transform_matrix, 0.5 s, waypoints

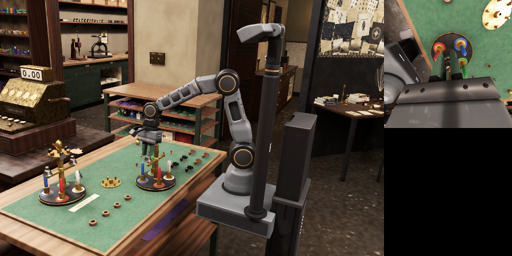R 436 167 186, 2 18 -98, 100 -1 1, 12. Base. Camera -301 1276 731, 41 -86 -30, -90 -44 4
matrix: 0.012 1.000 0.015 0.436 0.983 -0.015 0.181 0.167 0.182 0.013 -0.983 0.186; gripper: 0.012
base: 0.000 0.000 0.000

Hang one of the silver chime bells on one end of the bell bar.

matrix: 0.015 1.000 0.012 0.436 0.982 -0.017 0.187 0.167 0.187 0.009 -0.982 0.177; gripper: 0.000
